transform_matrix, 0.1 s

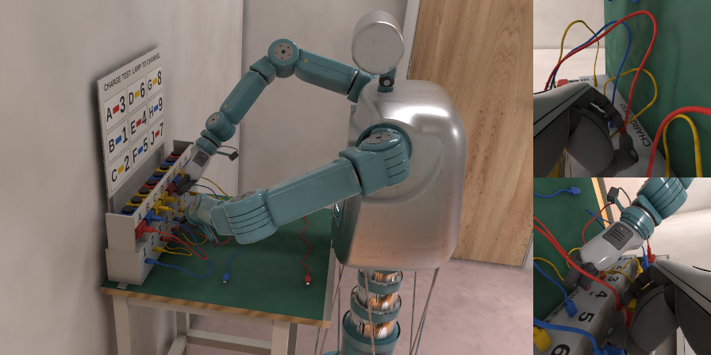R 594 -1 147, 57 1 -82, -5 100 -2, 4, tips 19 34 106, 18 59 107, 7 45 63. L 585 52 49, 71 -5 -70, 8 100 1, 3, tips 18 -34 107, 19 -59 109, 6 -45 62. Base. Camera 155 1277 847, 13 -89 -43, -98 -17 5
right matrix: -0.822 -0.049 0.567 0.594 -0.049 0.999 0.015 -0.001 -0.567 -0.016 -0.824 0.147; gripper: 0.004; thumb: 0.019 0.034 0.106; index: 0.018 0.059 0.107; middle: 0.007 0.045 0.063
left matrix: -0.702 0.084 0.708 0.585 0.067 0.996 -0.051 0.052 -0.709 0.012 -0.705 0.049; gripper: 0.003; thumb: 0.018 -0.034 0.107; index: 0.019 -0.059 0.109; middle: 0.006 -0.045 0.062
base: 0.000 0.000 0.000

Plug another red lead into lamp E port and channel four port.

right matrix: -0.822 -0.048 0.568 0.597 -0.048 0.999 0.014 -0.002 -0.567 -0.016 -0.823 0.146; gripper: 0.000; thumb: 0.018 0.049 0.097; index: 0.021 0.046 0.099
left matrix: -0.703 0.066 0.708 0.586 0.043 0.998 -0.051 0.053 -0.710 -0.005 -0.704 0.051; gripper: 0.000; thumb: 0.019 -0.043 0.103; index: 0.020 -0.050 0.104
